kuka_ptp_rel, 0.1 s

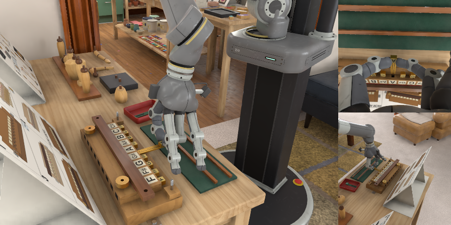R joints 42 63 72 110 -104 74 -27, 640 70 43, 21 -7 -98, 29 96 -1, 7, tips 0 -18 158, 30 123 158, 0 12 160, -30 117 164. Torso joints 719. Camera 1088 528 476, -63 -62 -48, -71 71 1

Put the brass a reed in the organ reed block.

PTP_REL {A1 -0.22, A2 0.10, A3 -0.23, A4 -0.73, A5 0.21, A6 -0.06, A7 -0.56}
GRIP(0.0)
